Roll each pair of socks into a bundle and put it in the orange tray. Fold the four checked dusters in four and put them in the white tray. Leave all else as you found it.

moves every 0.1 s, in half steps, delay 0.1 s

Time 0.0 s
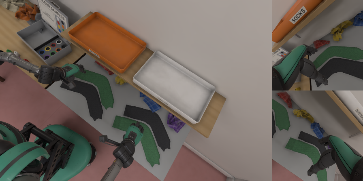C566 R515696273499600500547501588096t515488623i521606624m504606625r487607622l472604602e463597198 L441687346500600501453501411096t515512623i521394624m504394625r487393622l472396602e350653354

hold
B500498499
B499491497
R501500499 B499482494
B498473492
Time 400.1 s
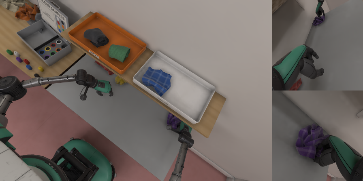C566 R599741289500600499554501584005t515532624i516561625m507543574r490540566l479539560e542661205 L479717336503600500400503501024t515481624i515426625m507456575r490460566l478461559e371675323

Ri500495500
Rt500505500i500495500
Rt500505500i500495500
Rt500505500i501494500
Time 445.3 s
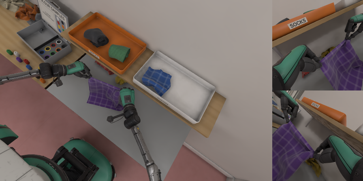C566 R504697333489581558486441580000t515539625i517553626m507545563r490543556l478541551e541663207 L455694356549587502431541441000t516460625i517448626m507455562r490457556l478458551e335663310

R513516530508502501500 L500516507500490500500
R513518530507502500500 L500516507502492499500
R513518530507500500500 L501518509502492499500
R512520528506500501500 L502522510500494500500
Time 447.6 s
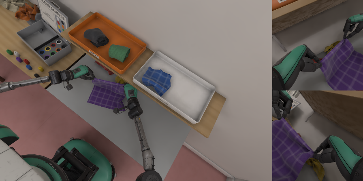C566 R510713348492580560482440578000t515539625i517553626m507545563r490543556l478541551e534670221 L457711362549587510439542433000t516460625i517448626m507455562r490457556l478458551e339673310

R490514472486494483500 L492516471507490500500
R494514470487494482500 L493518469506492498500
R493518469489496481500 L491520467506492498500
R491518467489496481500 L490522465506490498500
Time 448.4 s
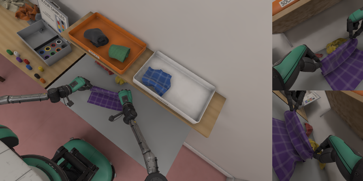C566 R506721335510589545462462584000t514539625i517553626m507545563r490543556l478541551e538657219 L453719349548584525450550430000t516460625i517448626m507455562r490457556l478458551e335682300

R492528474495496482500e500500497 L493528473507492495500e498528472
R492528474495494482500e500504497 L493530473507492495500e498528470
R492530474496494483500 L492530471505494497500e498532465
R493530476497494485500 L492532474505494497500e498532462
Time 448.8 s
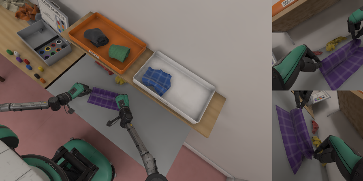C566 R504727329521588542454471584000t514539625i517553626m507545563r490543556l478541551e538657218 L451726343549581532455555429000t516460625i517448626m507455562r490457556l478458551e334688294

R493530476498492487500 L493530476506494498500
R495524479499492488500 L493526480504494499500
R496520483499494491500 L496520483503496498500
R499512491 L496510491
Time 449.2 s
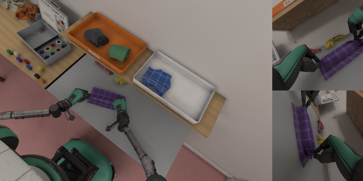C566 R503733324527587542447477581000t514539625i517553626m507545563r490543556l478541551e538660217 L450732338549579537459558430000t516460625i517448626m507455562r490457556l478458551e333695287

R500504497499500498500 L498504497
hold
hold
hold
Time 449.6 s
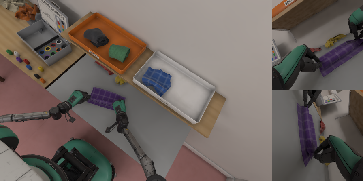C566 R503734323529586542445479581000t514539625i517553626m507545563r490543556l478541551e538660216 L450734337549578537460559430000t516460625i517448626m507455562r490457556l478458551e333696284

hold
R501500494 L498500497
R500502490 L496500491
R499504484 L497502485
R497504482 L495504482
R497506482 L493504480
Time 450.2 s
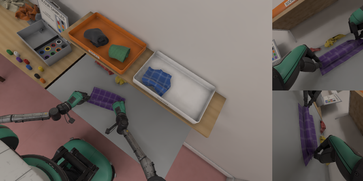C566 R502735322528586542445479581000t514539625i517553626m507545563r490543556l478541551e539661215 L449734336549578538460559430000t516460625i517448626m507455562r490457556l478458551e333696283

R496508481 L495504482
R497508485 L497504485
R499506488 L496504488
hold
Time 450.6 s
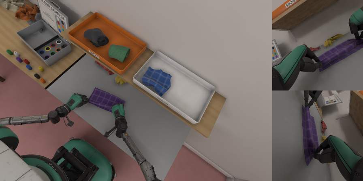C566 R501737317529586542445479581000t514539625i517553626m507545563r490543556l478541551e540663212 L448735331549578538460559430000t516460625i517448626m507455562r490457556l478458551e332697281

L499500498
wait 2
Rt504528487i505472486m500500501l500500501 Lt502473487i505526487m500500501
Rt503513494i502487494m500499505r500498504 Lt501488494i502511495m500501505r500501502l501502503
Rt502496499i499506499m500498508r500496506l501498505 Lt499506498i499493499m500502508r500502505l501502506
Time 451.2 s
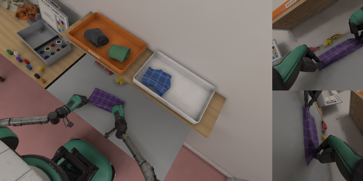C566 R501737316529586542445479581000t513539625i517553626m507545563r490543556l478541551e540663211 L448736330549578537460559430000t516460625i517448626m506455563r490457556l478458551e332697280

Rt501490499i498512499m500500506r500498505l501498507 Lt499512500i498486500m500500506r500502509l501502507
Rt502488500i498514499m500500506 Lt498513500i498485500m500500504
Rt501491500i499510500m500500505r500500502l500500504 Li499490500m500500502l500501503
Rt500497500i499503500m500500503r500500502 Lt500503500i500498500m500500502r500500502
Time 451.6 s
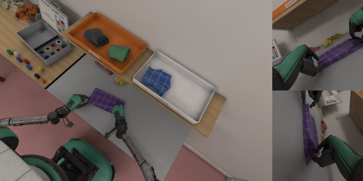C566 R501737316529586542445479581010t515529624i515565625m507544572r490540562l479539558e540663211 L448736331549579537460559430011t515471624i515435625m507456571r490460565l479460558e331697280

Ri500499501r500500502 Lt501500500m500500502
R497498500497500500500t500506500i500498500r500500502 L499498498495502503500m500500502
R497498495493500500500t501513498i502491498m500500497r500500499l501500498 L499498498484502509500t500499500
R497498492491502501500t502519495i503485495r500500497 L498496497479502512500m500500501
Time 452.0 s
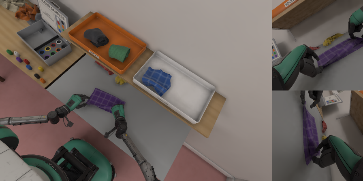C566 R501737316529587541445480581011t515529624i515566625m507544574r490540564l478539559e540663211 L448736330549579536459557429012t515473624i515434625m507456573r490460566l478461559e331696281

R498498490491504504500t501511497i501491497m500500497l501500497 L495496493478506513500
R496494488487506506500t499489502i498508502m499500502r500500502l500500502 L494492492478510513500
R496490488487510506500t499485503i498511503r500500502l500500502 L493490493479512512500
R496484488490514510500t499486503m500500502r500500502 L492484496482512513500
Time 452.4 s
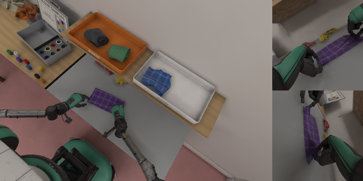C566 R500737314527590533448484584000t516539622i516558623m506544571r490540562l479539557e540658213 L447735329542588521451541423011t515472624i515434625m507457574r490460566l478461559e330688290

R499480488488516514500t500495501i500502501m500500501r500500502l500500501e501472502 L490480500489514512500
R503474490487518516500t500501500i500499500m500500501e501466504 L488476501492516510500
R504474492489520515500t500502500 L490474502492516510500
R503476493490520514500 L490474507492516510500
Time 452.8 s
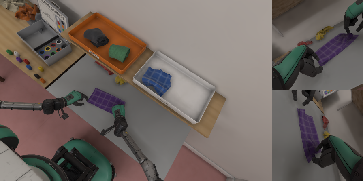C566 R500733311522595522460488591013t515527625i515566626m506544574r490540566l479539560e540652214 L444731328535593509440529425011t515472624i515434625m507457574r490460566l478461559e329677298

R504476495492518513500 L491474511496516508500
R507478495495518513500 L490478514497516507500
R508480494496518512500 L491478516496518505500
R507482495495518511500 L493478517496518505500
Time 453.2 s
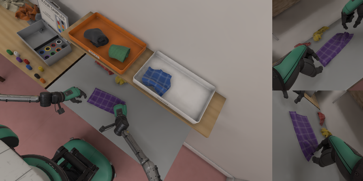C566 R501727309513598514476490597011t515528625i515566626m506544574r490540566l479539560e541650212 L442726331529596501429522433011t515472624i515434625m507457574r490460566l478461559e328666302

R508482497495518511500 L493478517497518507500
R508482497495518511500 L493478517497518507500
R508484497495518511500 L493478517496518505500
R507482495496518512500 L493478517496518505500
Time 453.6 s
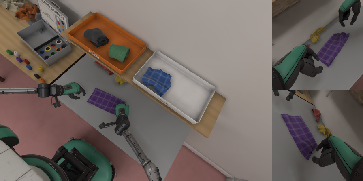C566 R502724309507599509490492599011t515528625i515566626m506544574r490540566l479539560e541649210 L440721334524597495420517443011t515472624i515434625m507457574r490460566l478461559e328660304

R507482495498518511500e501490494 L493478517498518504500
R505486497499514508500 L495482513498514504500
R503494498 L497490507500508503500
hold
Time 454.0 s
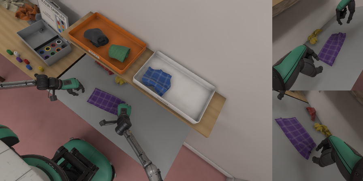C566 R503721308500600507502493600011t515528625i515566626m506544574r490540566l479539560e542647209 L438717338520597491413514452011t515472624i515434625m507457574r490460566l478461559e328658304

hold
R497502507498504504500t500504500i500497500 L506504501497492500500t500498500i500502500
R494506516497506507500t500504499i500497499 L514510502494484502500t500496500i500505500
R491510526497510510500t501513497i501488497m500500498r500501498l500500498 L521516505492478503500t500496500
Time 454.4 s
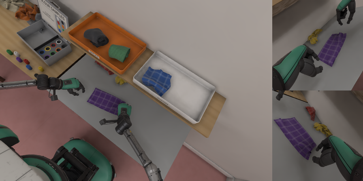C566 R503721309498600506504494600009t515530625i515564626m506544574r490540566l479539560e542647209 L439718338520597490415513449010t515471624i515435625m507457574r490460566l478461559e329660305

R489512530498512514500t500501500i500498500m500500501r500501500l501500500 L525518507491474504500i500503499
R487512531496514515500t501509498i501492498m500500499r500500499l500500499 L525518507490472502500t501489497i502511497m500500499r500500498l501500499
R490512531496514515500t499496501i499503501m500500501r500500501l500500501 L526518506490470502500t500498500i500502500m499500500r501500500l501500500
R487512531498512514500t500504499i500496499m500500499l500499500 L525518504491470504500t501491497i502509497m500500499r500500498l500500499
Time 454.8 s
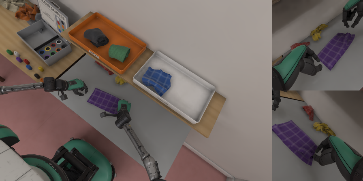C566 R500724315489599504514498599000t516538623i516556624m506544574r490540565l479539559e540650215 L445721339521597487426507433000t516463623i516444624m507456573r490460565l479461559e334671306

R487512531498512514500t499495501i499504502m500500501r500500501l500500501 L525518504491472504500t499504502i499495502m500500501r500500501l500500501
R489514530496514515500 L526518506491472501500
R489516530496514515500 L526520506490472502500
R491520529496512512500 L522528504491474504500t500502500
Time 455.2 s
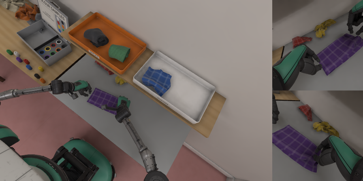C566 R498727322478598502524503597002t515534624i516560626m506544574r490540566l478539560e537653221 L450726340522596484442499418001t515465625i516441626m506456574r490460566l479461560e341682307

R492530523499510508500e484516526 L519534503494480502500i500499500
R494538516499506506500 L514540502497488502500
R494538509 L507540500498496501500
R496522505 L504526499
